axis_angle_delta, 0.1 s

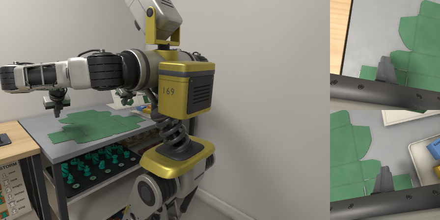R 591 -212 890, 50 -5 -87, -10 -100 0, 0. L 629 187 889, 50 -5 -87, -10 -100 0, 0. Base. Camera -428 494 1217, 65 -71 -29, -73 -68 3

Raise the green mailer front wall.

right position: 0.2 0.1 -3.6; rotation: -0.09 -0.06 0.99 0.1
left position: 0.0 -0.4 -3.5; rotation: 0.00 0.00 1.00 0.5
base: 0.0 0.0 0.0
